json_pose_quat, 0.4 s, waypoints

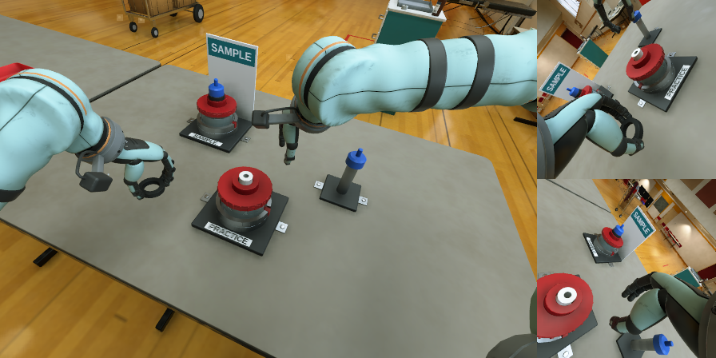R 518 -239 965, 0 1 -100, 94 -33 0, 38, tips 13 17 104, 18 66 105, 4 69 105. L 558 -1 905, -1 7 -100, -50 86 7, 36, tips 12 -15 104, 18 -63 105, 3 -65 105. Base. Head -24 32. Camera 210 -37 1257, 61 -34 -71, -39 -91 10
{"right": {"position": [0.518, -0.239, 0.965], "rotation": [0.003, -0.817, -0.577, -0.002], "gripper": 0.038, "thumb": [0.013, 0.017, 0.104], "index": [0.018, 0.066, 0.105], "middle": [0.004, 0.069, 0.105]}, "left": {"position": [0.558, -0.001, 0.905], "rotation": [0.003, -0.258, 0.966, 0.035], "gripper": 0.036, "thumb": [0.012, -0.015, 0.104], "index": [0.018, -0.063, 0.105], "middle": [0.003, -0.065, 0.105]}, "base": [0.000, 0.000, 0.000], "head": [-0.417, 0.559]}

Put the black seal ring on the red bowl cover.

{"right": {"position": [0.510, -0.332, 0.975], "rotation": [-0.001, -0.745, -0.667, -0.001], "gripper": 0.048, "thumb": [0.013, 0.009, 0.104], "index": [0.018, 0.070, 0.105], "middle": [0.004, 0.070, 0.105]}, "left": {"position": [0.536, -0.094, 0.940], "rotation": [0.000, -0.144, 0.988, 0.053], "gripper": 0.019, "thumb": [0.015, -0.049, 0.092], "index": [0.017, -0.043, 0.100], "middle": [0.003, -0.052, 0.102]}, "head": [-0.402, 0.555]}
